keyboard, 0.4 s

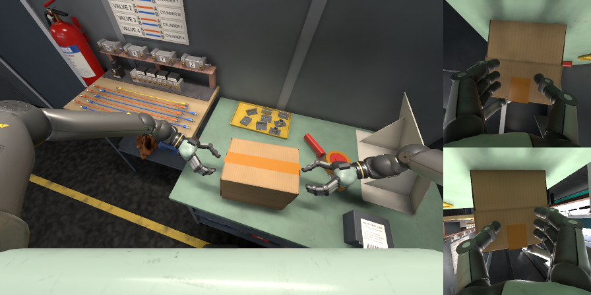R 329 614 282, -88 48 3, -5 -3 -100, 58, tips 0 -39 145, 23 37 146, 0 37 146, -23 37 147. L -35 615 352, 81 48 -33, 35 4 94, 60, tips 0 40 145, 23 -38 147, 0 -38 147, -23 -37 147. Base. Head 0 55. Camera 749, 0 82 57, 100 0 0

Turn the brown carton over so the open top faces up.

R> a26 r2 w8 L> d29 r3 s2 j1 x1
